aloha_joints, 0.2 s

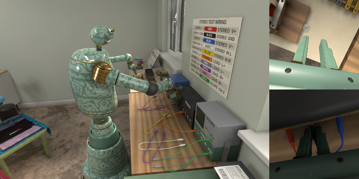R joints 73 11 -84 60 70 -82 92, 633 -96 45, 38 -9 -92, -22 -98 0, 11. L joints -5 70 13 109 91 -87 40, 444 502 161, 40 1 -92, 1 -100 -1, 23. Torso joints 315. Base. Camera 54 -1134 707, 20 89 -41, 97 -24 -7
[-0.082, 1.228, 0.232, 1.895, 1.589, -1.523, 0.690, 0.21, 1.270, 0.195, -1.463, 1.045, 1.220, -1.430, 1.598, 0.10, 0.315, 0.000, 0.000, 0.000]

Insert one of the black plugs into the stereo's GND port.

[-0.067, 1.232, 0.213, 1.888, 1.589, -1.519, 0.689, 0.21, 1.275, 0.173, -1.456, 0.983, 1.199, -1.390, 1.554, 0.00, 0.315, 0.000, 0.000, 0.000]
